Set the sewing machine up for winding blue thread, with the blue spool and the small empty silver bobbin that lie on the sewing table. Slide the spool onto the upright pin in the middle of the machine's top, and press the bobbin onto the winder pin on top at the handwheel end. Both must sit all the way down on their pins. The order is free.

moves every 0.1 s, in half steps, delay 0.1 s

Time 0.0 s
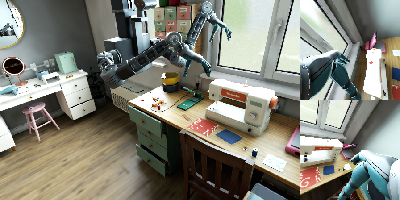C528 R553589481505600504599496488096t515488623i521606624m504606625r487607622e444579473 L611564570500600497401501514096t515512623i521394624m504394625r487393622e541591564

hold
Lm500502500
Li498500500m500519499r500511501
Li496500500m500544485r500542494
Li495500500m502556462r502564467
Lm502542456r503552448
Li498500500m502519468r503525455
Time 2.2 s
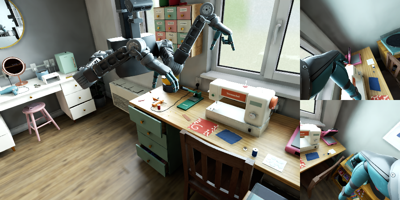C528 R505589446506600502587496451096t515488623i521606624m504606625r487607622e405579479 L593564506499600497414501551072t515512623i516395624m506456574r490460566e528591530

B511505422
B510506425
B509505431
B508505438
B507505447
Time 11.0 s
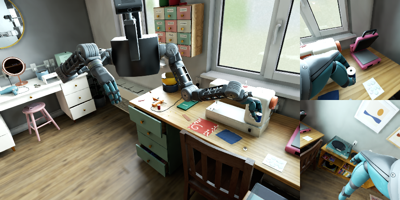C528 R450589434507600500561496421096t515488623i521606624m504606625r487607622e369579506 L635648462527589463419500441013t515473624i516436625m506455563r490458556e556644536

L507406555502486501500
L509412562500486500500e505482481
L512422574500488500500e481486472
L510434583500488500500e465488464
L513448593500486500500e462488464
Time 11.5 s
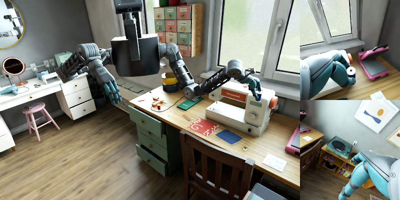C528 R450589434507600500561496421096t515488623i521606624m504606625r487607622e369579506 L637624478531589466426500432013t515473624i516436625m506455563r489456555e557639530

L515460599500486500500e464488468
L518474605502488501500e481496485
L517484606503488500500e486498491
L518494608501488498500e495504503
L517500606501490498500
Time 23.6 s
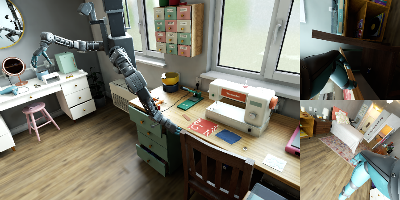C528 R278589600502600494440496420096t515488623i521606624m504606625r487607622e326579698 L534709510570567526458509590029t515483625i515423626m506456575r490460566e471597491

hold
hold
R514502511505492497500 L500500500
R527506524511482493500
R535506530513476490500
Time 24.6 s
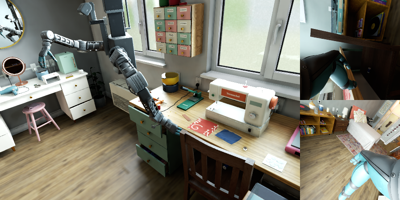C528 R289591609512599510464514408096t515488623i521606624m504606625r487607622e326579700 L534710511570567526458509590029t515483625i515423626m506456575r490460566e472598492

R531506525519470487500
R531508525519470487500
R531506525516470487500
R533506526516470487500e499492494
R536508529517470488500e502486504
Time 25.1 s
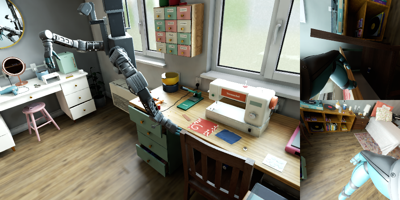C528 R297592617517594529493531405096t515488623i521606624m504606625r487607622e326578697 L534710511570567526458509590029t515483625i515423626m506456575r490460566e472598492

R539508531517472488500e502476510
R537508530514476489500e505478517
R530506527511482493500e505482517
R517504514505490497500e502488510
R506502505503496497500e500494500
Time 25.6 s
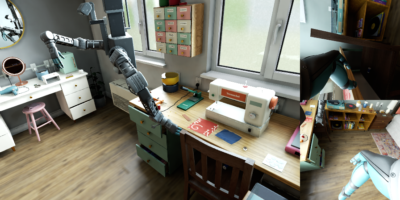C528 R307594625517588545518542411096t515488623i521606624m504606625r487607622e326573700 L534710511570567526458509590029t515483625i515423626m506456575r490460566e472598492

hold
hold
hold
R500504500 L500504500
R500510500e502510501 L500510500e502510501
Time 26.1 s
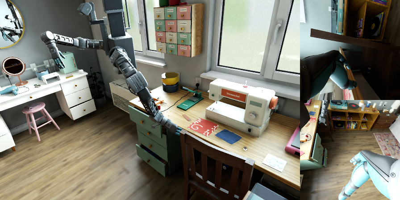C528 R308594626517587547521543412096t515488623i521606624m504606625r487607622e326573700 L534710511570567526458509590029t515483625i515423626m506456575r490460566e472598492

R500518500e500518500 L500518500e500518500
R500526500e500528500 L500526500e498526499
R500532500e500534500 L500532500e498532499
R500540500e500540500 L500540500e500540500
R500546500e500544503 L500546500e503544503
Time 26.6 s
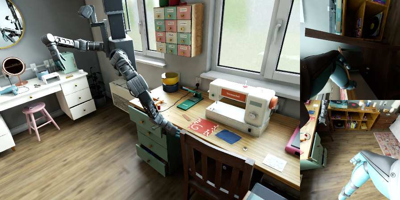C528 R308600626517587547520543412096t515488623i521606624m504606625r487607622e326578700 L534716511570567526458509590029t515483625i515423626m506456575r490460566e472603492

R500550500e500546503 L500552500e505548504
R500552500e500546503 L500552500e505548504
R500546500e500544500 L500546500e502544501
R500540500e500542500 L500540500e498540499
R500540500e500542500 L500540500e498540499
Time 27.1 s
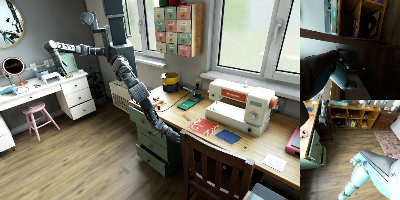C528 R308612626517587547520543412096t515488623i521606624m504606625r487607622e326590701 L534729511570567526458509590029t515483625i515423626m506456575r490460566e473616493

R500542500e500542500 L500542500e500542500
R500540500e500540500 L500540500e498540499
R500542500e500542500 L500540500e500540500
R500540500e500540500 L500540500e500540500
R500540500e500540500 L500540500e500540500
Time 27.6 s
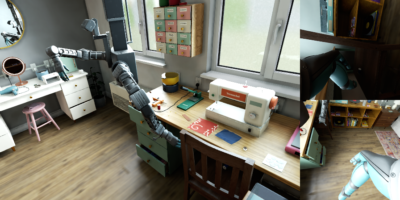C528 R307623626517587547520543412096t515488623i521606624m504606625r487607622e326601701 L534739511570567526458509590029t515483625i515423626m506456575r490460566e473626493

R500540500e500540500 L500540500e500540500
R500540500e500540500 L500540500e500538500
R500536500e500536500 L500536500e498536499
R500536500e500536500 L500536500e498536499
R500538500e500538500 L500538500e500538500
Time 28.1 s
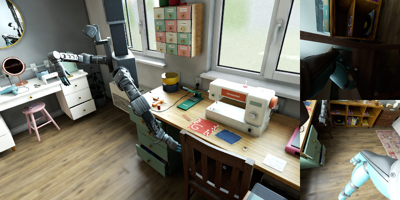C528 R308634626517587547520543412096t515488623i521606624m504606625r487607622e326612701 L534750511570567526458509590029t515483625i515423626m506456575r490460566e473637493

R500540500e500540500 L500540500e502538501
R500536500e500536500 L500536500e500536500
R500536500e500536500 L500536500e500536500
R500534500e500536500 L500534500e498534499
R500536500e500536500 L500536500e500536500
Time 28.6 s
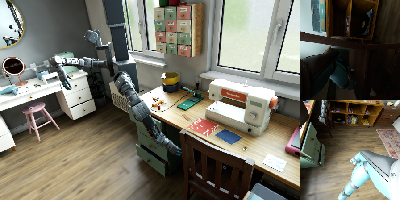C528 R307644626517587547520543412096t515488623i521606624m504606625r487607622e326621701 L534760510570567526458509590029t515483625i515423626m506456575r490460566e473647493

R500536500e500536500 L500536500e500536500
R500534500e500536500 L500534500e498534499
R500534500e500534500 L502534501e500534500
R500536497e500534500 L500536500e502534501
R500534500e500532500 L500532500e500532500
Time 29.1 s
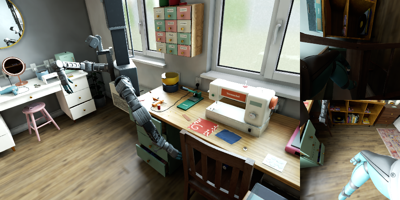C528 R307653626517587547520543412096t515488623i521606624m504606625r487607622e326631701 L534769510570567526458509590029t515483625i515423626m506456575r490460566e473656493

R500532500e500532500 L500532500e500532497
R500536500e500538500 L500538500e500538497
R500546500e500546500 L500546500e500546500
R500544500e500546500 L500544500e500544500
R500542500e500544500 L500542500e500542500
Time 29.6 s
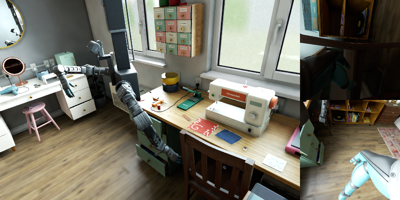C528 R308663626517587547520543412096t515488623i521606624m504606625r487607622e326641700 L534779511570567526458509590029t515483625i515423626m506456575r490460566e473666492

R500540500e500542500 L500540500e498540499
R500542500e500542500 L500540500e498540499
R500538500e500540500 L500538500e498540499
R500532500e500536500 L500534500e495536496
R500524500e501530498 L500526500e495528496
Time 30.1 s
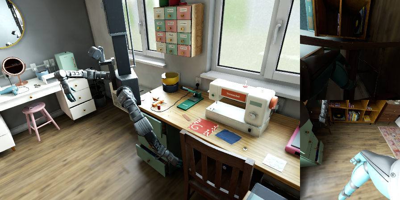C528 R308674626517587547520543412096t515488623i521606624m504606625r487607622e326652700 L534790511570567526458509590029t515483625i515423626m506456575r490460566e473677492

R500518500e500520500 L498518499e497518497
R500510500e500510500
L500504500
hold
hold
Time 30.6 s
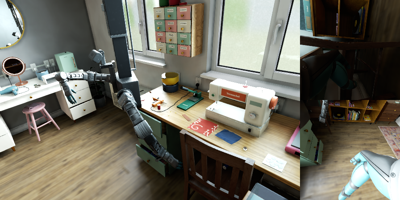C528 R308678626517587547520543412096t515488623i521606624m504606625r487607622e326657700 L534794510570567525458509591029t515483625i515423626m506456575r490460566e472681492

B499502505
B496508519
B492516535
B490520543
B491518539
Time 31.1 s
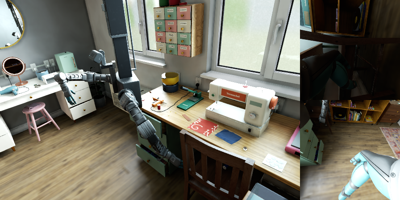C528 R309677618515587548525543413096t515488623i521606624m504606625r487607622e325656692 L541794515568567529454509588029t515483625i515423626m506456575r490460566e481682491

B495510523
hold
hold
hold
hold
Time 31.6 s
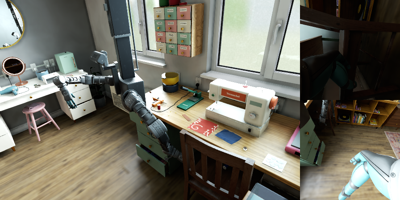C528 R314678605511587549531543416096t515488623i521606624m504606625r487607622e324656680 L554794518566567534447509585029t515483625i515423626m506456575r490460566e494681491

hold
hold
hold
hold
hold
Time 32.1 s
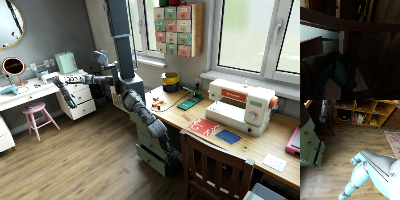C528 R314678604511587548531543415096t515488623i521606624m504606625r487607622e324656680 L554794518566567534447509585029t515483625i515423626m506456575r490460566e494682491

hold
L510482510
L517466524498498499500
L526452531498496496500
L531444535498494493500
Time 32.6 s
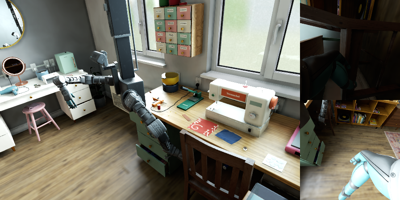C528 R314678604511587548531543415096t515488623i521606624m504606625r487607622e324656680 L556790520566567534447509584029t515483625i515423626m506456575r490460566e494680491

L536440535498492493500
L541442528497492495500
L551450513497494495500
L561460498498494493500
L566474476498494493500
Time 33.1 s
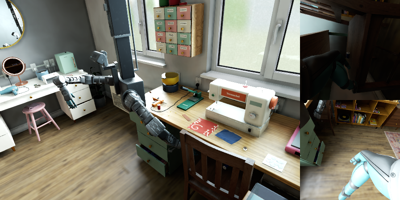C528 R314678604511587548531543415096t515488623i521606624m504606625r487607622e324656680 L566776528567564536443514581029t515483625i515423626m506456575r490460566e492675489

L566488460497494495500
L562498452498494496500
L560504451498494496500
L559506450
L559506450
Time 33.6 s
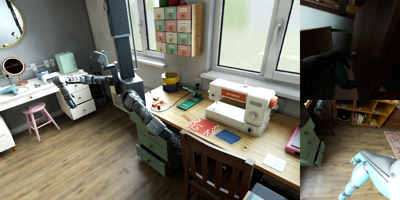C528 R314678604511587548531543415096t515488623i521606624m504606625r487607622e324657680 L583773518568562539439519577029t515483625i515423626m506456575r490460566e493675489

L560504448
L558504447
L558506447
L557506451
L551504456
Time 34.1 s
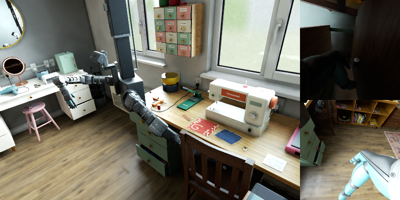C528 R314678604511587548531543415096t515488623i521606624m504606625r487607622e324657680 L598774504568562539439519577029t515483625i515423626m506456575r490460566e497678493

L542504464
L527504476
L516502487
hold
hold
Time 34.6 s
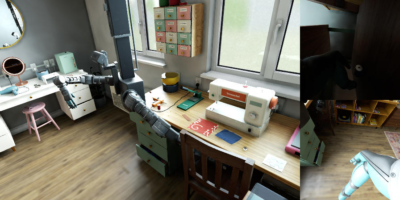C528 R315678604511587548531543415096t515488623i521606624m504606625r487607622e324657680 L608775496568562539439519577029t515483625i515423626m506456575r490460566e501682497

hold
hold
hold
L518502497500502500500t501496499i501505499m500500499
L535508495t501492499i501509499m500500498r500500498
L539520496500502500500t500497499i500504499m500500499r500501500
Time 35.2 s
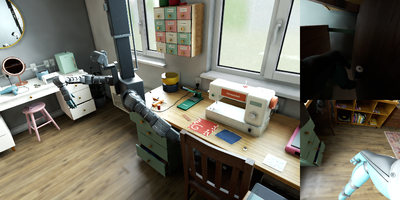C528 R314678604511587548531543415096t515488623i521606624m504606625r487607622e324657680 L610775495569562538440519577026t515481624i515425625m506456574r490460566e502683498

L532530492t500494499i500506499m500500499r500500499
L518534494500502500500t500503500i500497500m500500501r500500501
L507528495i500497501
L501520496t500504501
L501514496
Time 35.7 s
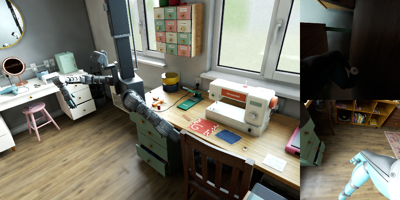C528 R314678604511587548531543415096t515488623i521606624m504606625r487607622e324657680 L616782494569562538440519578023t515479624i515427625m507456574r490460566e507691506

hold
hold
hold
L501504498
L501506498
hold
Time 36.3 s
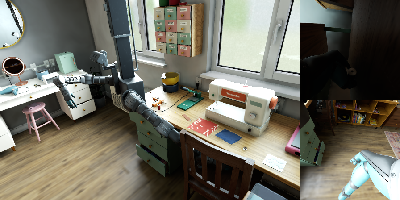C528 R314678604511587548531543415096t515488623i521606624m504606625r487607622e324657680 L617784494569562538440519578024t515480625i515426626m507456574r490460566e508693508

hold
hold
Lt502493500i500506500
hold
Li500506500
Lt501495500i500506500
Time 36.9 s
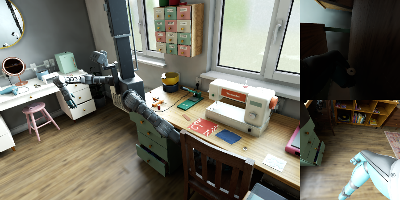C528 R314678604511587548531543415096t515488623i521606624m504606625r487607622e324657680 L617784494569562538440519578017t514475625i515431626m507456574r490460566e508694509

Lt501495500i500506500
Lt501498500i500506500
L500502500t501496499i500505499
Lt502491497i501509497m500500497r500500497
L496494502t502493498i501505498
L490480502m500500497r500500497e496470479
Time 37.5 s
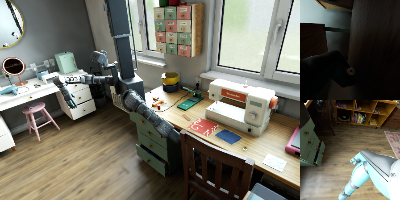C528 R315678604511587548531543415096t515488623i521606624m504606625r487607622e324657680 L617784494569562538440519578013t514474624i515435626m507456573r490460565e508694509

L478468508m500500497r500500497
L460464521t500495499m500500497
L443472536m500500497r500499498
L434484550t500494499i501506498m500500497r500499498
L433494554t500493499i501507498
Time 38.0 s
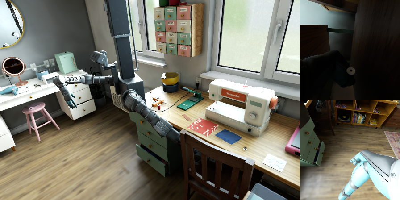C528 R315678604511587548531543415096t515488623i521606624m504606625r487607622e324657680 L609777498569562537441519578013t515473624i515435626m507456568r490459561e503684499

L435496555t501492498i501508498m500500497r500499498
L434496552t501490498i501509498r500499498
L434496552t501489497i501510497m500499497r500499498
L433496554t501488497i502512497r500499498
L435496555
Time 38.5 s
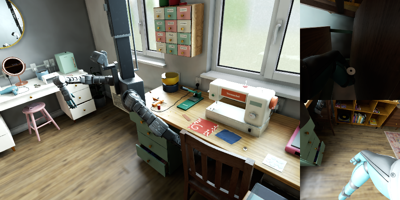C528 R314678604511587548531543415096t515488623i521606624m504606625r487607622e324657680 L591776512569562537441519578012t515472624i515435625m507456564r490458558e497678492

L434494552
L431494550r500500499
L427494539t501490498i501510497
L423492528t501489497i501512496
L420488513
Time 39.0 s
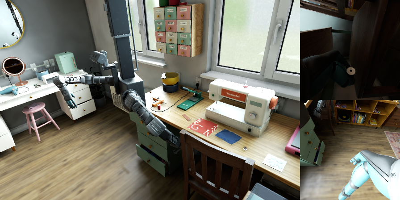C528 R315678604511587548531543415096t515488623i521606624m504606625r487607622e324657680 L573775525569562537441519578012t514472624i516435625m507455563r490457556e493676489

L418486496t501489497i501510497m500500499
L421486480t501488497i501510497
L427484466t501490498i501509498
L429484458t500494499i500505499
L430484456t500495499i500504499m500500502r500500501
